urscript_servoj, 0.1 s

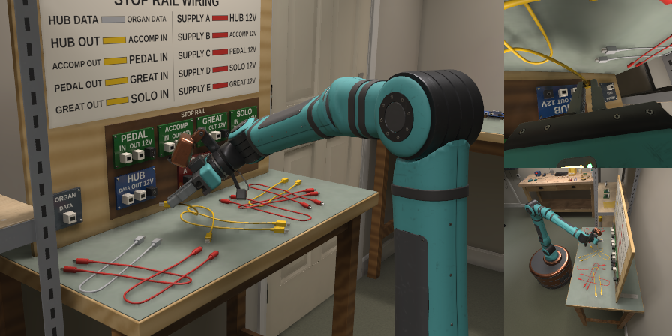R joints 31 2 109 57 60 -93, 714 -210 943, 64 46 -61, -58 82 1, 12. Base. Camera -80 788 1374, 49 -83 -27, -86 -51 1
servoj([0.5496, 0.0334, 1.8951, 1.0020, 1.0412, -1.6248])
rq_move(227)
set_base([0.000, 0.000, 0.0000])

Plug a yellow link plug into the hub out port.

servoj([0.5024, -0.0079, 1.9341, 0.9975, 0.8111, -1.4497])
rq_move(255)
